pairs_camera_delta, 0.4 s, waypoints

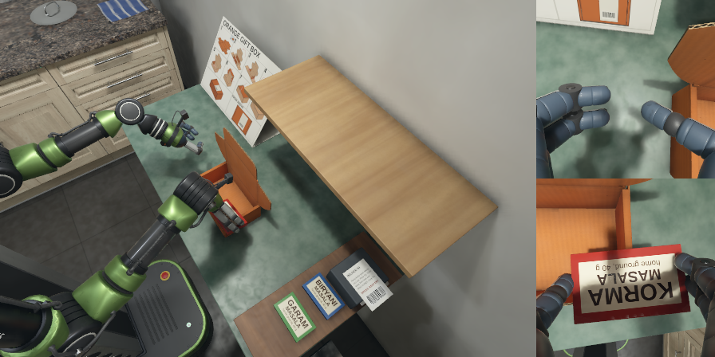R -119 99 888, 36 47 80, 59 56 -59, 99, tips 0 -58 146, 12 54 148, -12 63 147. L -231 -128 1017, 50 4 87, 61 70 -38, 26, tips 0 22 129, 12 -21 130, -12 -21 130. Base. Camera 925, 1 -53 -85

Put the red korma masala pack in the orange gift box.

R: position x=-26 y=-46 z=+81 rotation rx=+8.1 ry=-0.1 rz=+5.5 grip=-15 thumb thumb_x=+0 thumb_y=+15 thumb_z=+1 index index_x=+0 index_y=-5 index_z=+1 middle middle_x=+0 middle_y=-21 middle_z=+2 | L: position x=+0 y=+0 z=+0 grip=+1 thumb thumb_x=+0 thumb_y=+0 thumb_z=-1 index index_x=+0 index_y=+0 index_z=+0 middle middle_x=+0 middle_y=+0 middle_z=+0 | base forward=+0 left=+0 turn_left=+0.0
